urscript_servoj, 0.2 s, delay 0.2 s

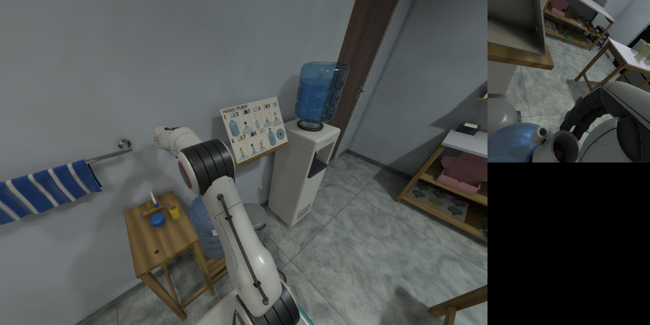R joints 0 32 78 -67 118 95, 608 -115 125, 0 -1 -100, -67 -75 0, 52, tips 21 30 176, 34 104 178, 8 103 177, -14 61 79, -31 59 72. Torso joints 397. Base. Camera 12 104 698, 64 -48 -60, -60 -80 0
servoj([-0.0001, 0.5512, 1.3638, -1.1706, 2.0633, 1.6658])
rq_move(157)
set_thumb([0.021, 0.030, 0.176])
set_index([0.034, 0.104, 0.178])
set_middle([0.008, 0.103, 0.177])
set_ring([-0.014, 0.061, 0.079])
set_little([-0.031, 0.059, 0.072])
set_torso([0.397])
set_base([0.000, 0.000, 0.0000])

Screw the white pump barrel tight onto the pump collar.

servoj([0.0036, 0.5602, 1.3511, -1.1717, 2.0821, 1.6511])
rq_move(131)
set_thumb([0.021, 0.020, 0.176])
set_index([0.034, 0.112, 0.178])
set_middle([0.008, 0.111, 0.177])
set_ring([-0.014, 0.057, 0.083])
set_little([-0.031, 0.058, 0.074])
set_base([0.000, 0.000, 0.0002])
